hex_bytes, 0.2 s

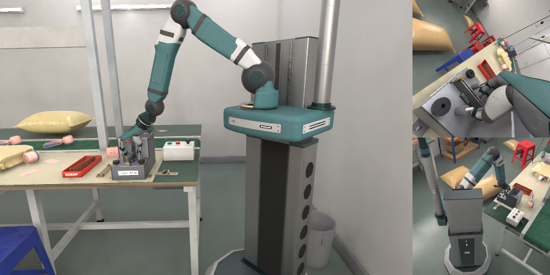R -322 331 1023, -1 98 21, -100 -1 -1, 23, tips 15 27 124, 21 65 125, 7 66 125. Base. Camera 419, -1 25 97, 100 2 0

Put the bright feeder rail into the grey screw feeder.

7C17F96BA800800800BDE8008008008008008007E88037F6800800800
